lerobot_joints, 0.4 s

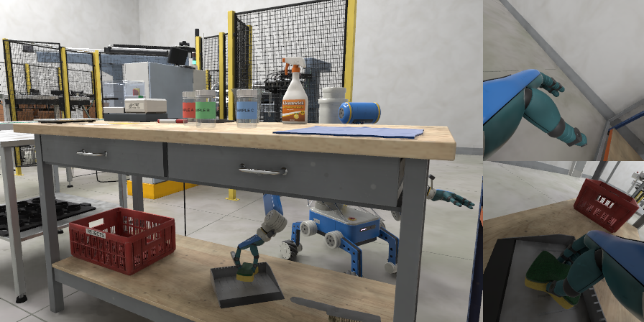R joints -17 76 9 66 -141 77 -56, 273 -850 318, 22 -24 -94, -74 -67 0, 36, tips 16 14 125, 22 65 126, 4 65 126. L joints 17 11 -27 127 -46 -97 133, 569 181 496, 96 -7 -28, -3 -99 15, 92, tips 15 6 124, 21 -101 126, 4 -100 125. Torso joints 68. Base. Camera 1355 -1519 944, -85 51 -15, 52 86 0
{"right_j1.pos": -16.7, "right_j2.pos": 75.6, "right_j3.pos": 8.5, "right_j4.pos": 66.3, "right_j5.pos": -141.3, "right_j6.pos": 76.6, "right_j7.pos": -56.4, "right_grip.pos": 38, "right_thumb_x.pos": 15.5, "right_thumb_y.pos": 13.7, "right_thumb_z.pos": 124.8, "right_index_x.pos": 21.7, "right_index_y.pos": 65.1, "right_index_z.pos": 126.4, "right_middle_x.pos": 4.5, "right_middle_y.pos": 64.8, "right_middle_z.pos": 126.4, "left_j1.pos": 17.3, "left_j2.pos": 11.3, "left_j3.pos": -27.5, "left_j4.pos": 126.7, "left_j5.pos": -45.7, "left_j6.pos": -96.9, "left_j7.pos": 133.4, "left_grip.pos": 96, "left_thumb_x.pos": 15.3, "left_thumb_y.pos": 6.4, "left_thumb_z.pos": 124.0, "left_index_x.pos": 21.0, "left_index_y.pos": -100.5, "left_index_z.pos": 125.6, "left_middle_x.pos": 3.8, "left_middle_y.pos": -100.2, "left_middle_z.pos": 124.8, "t1.pos": 68.2, "forward.pos": 0.0, "left.pos": 0.0, "turn_left.pos": 0.0}

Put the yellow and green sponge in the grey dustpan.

{"right_j1.pos": -11.0, "right_j2.pos": 72.3, "right_j3.pos": 2.8, "right_j4.pos": 60.3, "right_j5.pos": -144.4, "right_j6.pos": 72.4, "right_j7.pos": -56.2, "right_grip.pos": 22, "right_thumb_x.pos": 15.4, "right_thumb_y.pos": 22.4, "right_thumb_z.pos": 124.2, "right_index_x.pos": 21.5, "right_index_y.pos": 61.7, "right_index_z.pos": 125.6, "right_middle_x.pos": 4.5, "right_middle_y.pos": 60.7, "right_middle_z.pos": 125.0, "left_j1.pos": 17.2, "left_j2.pos": 11.4, "left_j3.pos": -27.4, "left_j4.pos": 126.7, "left_j5.pos": -45.7, "left_j6.pos": -96.8, "left_j7.pos": 133.5, "left_grip.pos": 96, "left_thumb_x.pos": 15.2, "left_thumb_y.pos": 6.5, "left_thumb_z.pos": 123.9, "left_index_x.pos": 21.0, "left_index_y.pos": -100.6, "left_index_z.pos": 125.6, "left_middle_x.pos": 3.7, "left_middle_y.pos": -100.0, "left_middle_z.pos": 124.8, "t1.pos": 68.3, "forward.pos": 0.0, "left.pos": 0.0, "turn_left.pos": 0.0}
